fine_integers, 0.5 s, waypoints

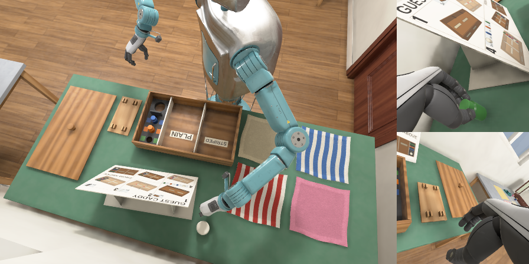R 455 -130 213, 0 0 -100, 100 9 0, 50, tips 15 15 124, 21 79 126, 4 79 126. L 394 621 87, 0 0 -100, -100 -8 0, 16, tips 16 -29 124, 21 -60 125, 4 -60 125. Base. Camera 415 665 1063, -10 -36 -93, -93 36 -4
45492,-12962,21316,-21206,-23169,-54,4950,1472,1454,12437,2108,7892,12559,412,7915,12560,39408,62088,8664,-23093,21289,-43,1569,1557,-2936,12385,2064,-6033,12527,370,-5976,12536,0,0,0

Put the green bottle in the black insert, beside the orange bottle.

45480,-12975,21301,-21208,-23169,-56,4956,1491,1475,12436,2104,7914,12560,416,7923,12556,36759,59672,12891,-22955,21435,-48,32,1750,-4885,11759,1996,-4617,12013,429,-5208,12221,3,-13,1
